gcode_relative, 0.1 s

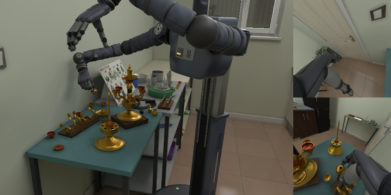R 405 -452 209, -36 21 -91, 50 87 0, 17, tips 15 24 124, 15 66 125, 7 45 63, -10 42 56, -22 42 51. L 617 86 547, 0 0 -100, -100 0 0, 96, tips 15 12 123, 21 -106 124, 4 -106 125, -13 -107 122, -28 -104 102. Base. Camera 903 864 656, -52 -79 -33, -84 54 3

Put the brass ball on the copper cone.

T1 G91 G1 X0.5 Y11.4 Z7.0 A0.0 B0.2 C4.1 S1.5
